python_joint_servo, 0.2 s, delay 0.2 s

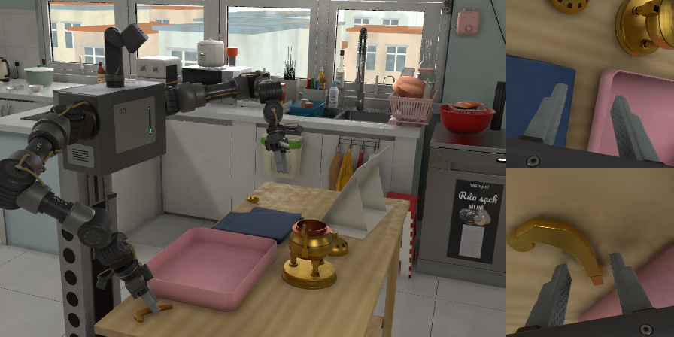R joints 67 68 -99 102 -33 -5 70, 498 -390 22, 35 35 -87, -71 70 0, 40. L joints 102 49 -96 110 -64 -1 -20, 577 254 264, 36 -30 -88, 8 -93 35, 44. Torso joints 771. Base. Camera 1401 -1528 842, -45 85 -28, 88 47 2
right.servo_j([1.162, 1.184, -1.721, 1.772, -0.573, -0.091, 1.227])
right.gripper.move(0.040)
left.servo_j([1.788, 0.864, -1.678, 1.917, -1.120, -0.020, -0.345])
left.gripper.move(0.044)
torso.move(0.771)
base.move(0.000, 0.000, 0.000)

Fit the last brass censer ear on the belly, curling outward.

right.servo_j([1.153, 1.169, -1.720, 1.759, -0.566, -0.097, 1.226])
right.gripper.move(0.000)
base.move(0.000, 0.000, -0.001)
